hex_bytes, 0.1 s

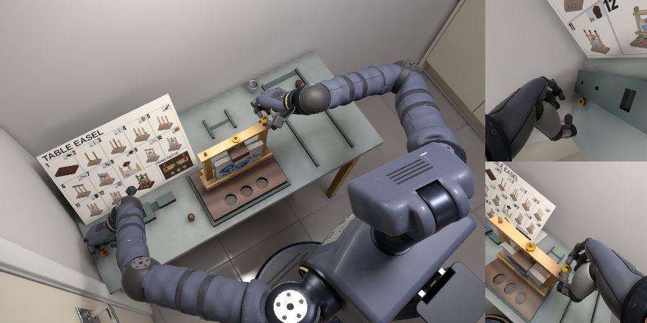R 74 1078 577, -12 98 -12, -69 0 72, 8, tips 18 30 106, 18 62 108, 6 45 65, -10 42 58, -22 41 52. L -407 1345 270, -1 88 -47, 100 0 -2, 19, tips 17 -23 106, 17 -70 107, 6 -43 74, -10 -40 66, -22 -39 59. Base. Camera 1405, 1 92 39, 100 -1 0

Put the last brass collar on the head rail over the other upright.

800800800800800800FFF8008008008008008008008008008008008008008008008087C58707FB7F27F1CDF800800800800800800800800800800800800800800800800800800
